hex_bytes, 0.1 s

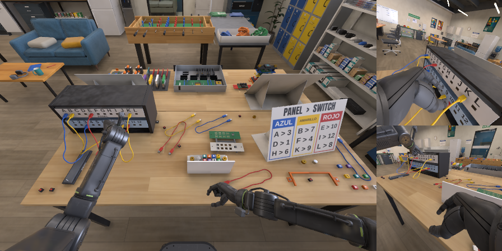R 90 627 176, -60 77 -20, -32 -1 95, 17, tips 12 18 105, 13 60 106, 6 36 62, -8 34 56, -18 32 50. L -330 517 490, 14 57 81, 98 0 -17, 12, tips 12 -22 104, 13 -57 105, 5 -37 62, -8 -34 55, -18 -33 49. Base. Head 0 48. Camera 742, 0 74 67, 100 0 0

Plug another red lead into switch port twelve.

6CC7F27907CA84E84AC97800800800800800800800800800800800800800800800800800800800800800D8B800800800800800800800800800800800800800800800800800800800800
